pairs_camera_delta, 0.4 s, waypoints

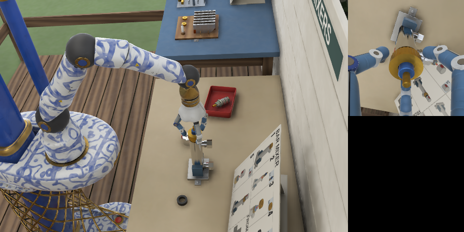R 73 62 1421, 12 73 68, 97 7 -25, 57, tips 0 -37 147, 32 18 147, -31 18 146. Base. Camera 1227, -11 -72 -68

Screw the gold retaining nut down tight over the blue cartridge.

position x=+0 y=+1 z=+0 rotation rx=-6.3 ry=-38.5 rz=-36.1 grip=-1 thumb thumb_x=+0 thumb_y=+0 thumb_z=+0 index index_x=+0 index_y=+0 index_z=+0 middle middle_x=+0 middle_y=+0 middle_z=+0 | base forward=+0 left=+0 turn_left=+0.0
